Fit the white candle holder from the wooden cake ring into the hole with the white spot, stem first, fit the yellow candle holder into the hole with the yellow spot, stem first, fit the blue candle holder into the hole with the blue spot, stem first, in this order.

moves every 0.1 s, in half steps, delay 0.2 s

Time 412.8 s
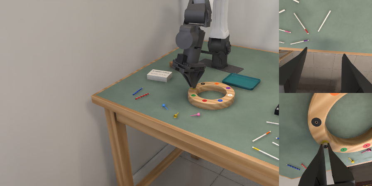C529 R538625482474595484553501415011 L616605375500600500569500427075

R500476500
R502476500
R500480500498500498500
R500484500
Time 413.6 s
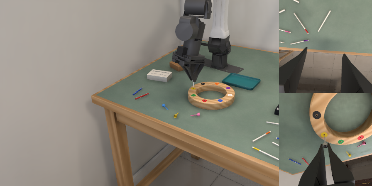C529 R538618482474595483554500416011 L616605375500600500569500427075

R523496486500504500497
R546492472500508498500
R573492457500516496500
R590494450500520496500
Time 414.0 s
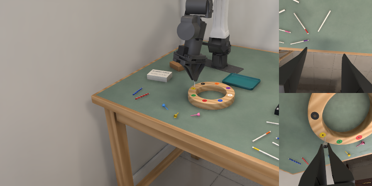C529 R540618480474595483552499415011 L616605375500600500569500427075

R596494445500522496500
R594494448500522496500
R578498455498520496500
R559502467498518498500
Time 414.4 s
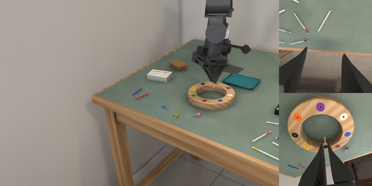C529 R557616471475596486541497409011 L616605375500600500569500427075

R534508481
R515510493
R504510500
hold
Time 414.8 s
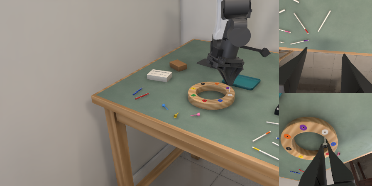C529 R567617465475596487532496405011 L616605375500600500569500427075

hold
R498502500
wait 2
R498504498
R500508498
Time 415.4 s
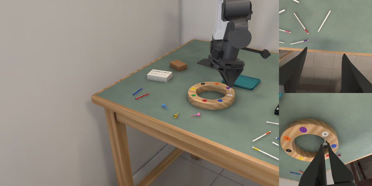C529 R567618465476596487532496405011 L616605375500600500569500427075

hold
hold
hold
R500504498
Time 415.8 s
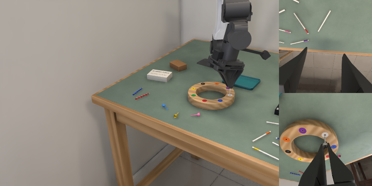C529 R567619465476596487532496405011 L616605375500600500569500427075

hold
hold
R500502500
hold
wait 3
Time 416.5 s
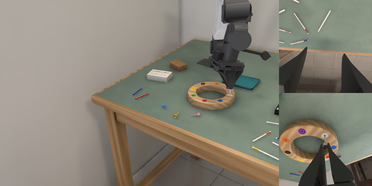C529 R567619465476596487532496405011 L616605375500600500569500427075

R498502500
R498504500
R500506500
R500506500
R500506500
hold
R498504500
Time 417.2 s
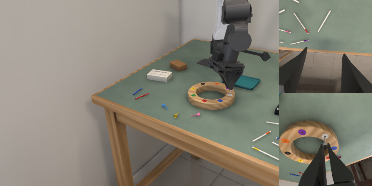C529 R567620465476596487532496405011 L616605375500600500569500427075

hold
hold
hold
R500504500
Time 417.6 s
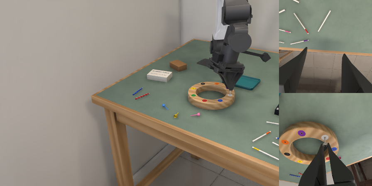C529 R567621465476596487532495405011 L616605375500600500569500427075

R500508500
R498510500
R498512500
R500514500
R500514500
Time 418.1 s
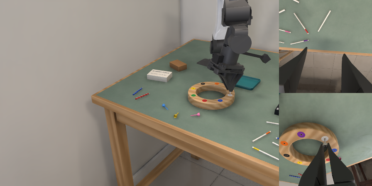C529 R568622465476596487532496405011 L616605375500600500569500427075

R498514498
R498514498
R500512498
hold
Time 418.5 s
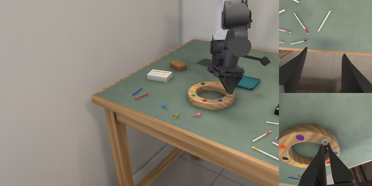C529 R568625465476596487532496405011 L616605375500600500569500427075

R498504500
hold
hold
R500504498500500500512
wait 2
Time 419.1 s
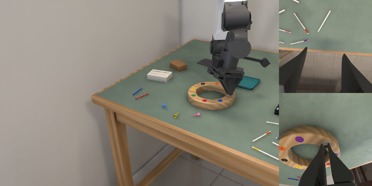C529 R568626465476596487532496405011 L616605375500600500569500427075

hold
R498498498
R498492500
R500484500
R500476498
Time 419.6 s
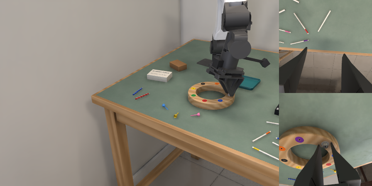C529 R567626465476596487532496405023 L616605375500600500569500427075

R500476498
R500480500
R500486502
hold
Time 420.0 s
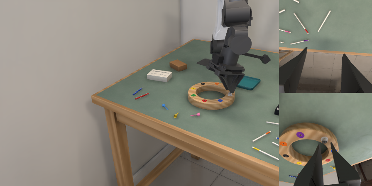C529 R567622465476596487532496405023 L616605375500600500569500427075

hold
hold
R479498492502494498500
R454498484504484496500
R428502476505472493500
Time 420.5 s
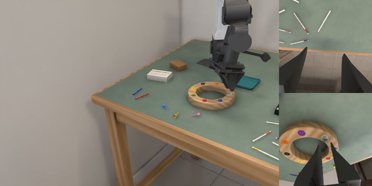C529 R567621465476596487532496405023 L616605375500600500569500427075

R409504470507464491500
R397502465507458491500
R392502463509456489500
R391504466511452489500
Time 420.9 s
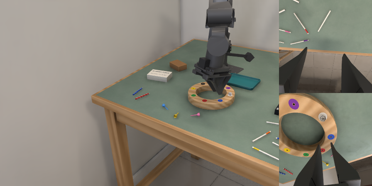C529 R553621460482597487549497413023 L616605375500600500569500427075

R393506469513450491500
R395512471515448491500
R399518471515448491500
R422524477513456493500
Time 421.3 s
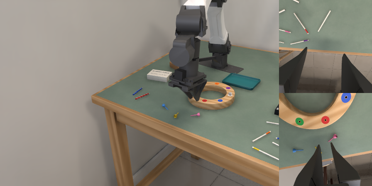C529 R533622453492599489574499432023 L616605375500600500569500427075

R449526486512466495500
R473522494508480497500
R490516499
R500508500
